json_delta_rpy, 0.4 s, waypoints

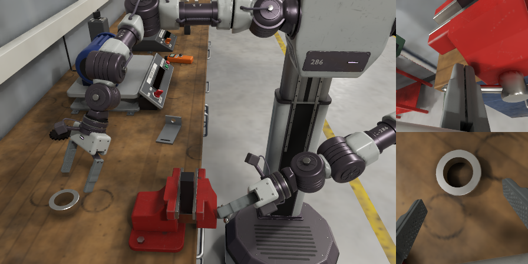R 415 -717 927, 40 -33 -85, -64 -77 0, 104. L 544 -349 947, 26 -89 -37, -65 11 -75, 0. Camera 1027 -370 1499, -83 -3 -56, -4 100 0

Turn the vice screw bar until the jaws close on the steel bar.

{"right": {"position": {"x": 10.6, "y": -5.4, "z": -8.0}, "rotation": {"roll": 0.0, "pitch": 0.1, "yaw": -0.1}, "grip": 0.93}, "left": {"position": {"x": 1.7, "y": 12.3, "z": -2.0}, "rotation": {"roll": 0.9, "pitch": -0.3, "yaw": 0.2}}}
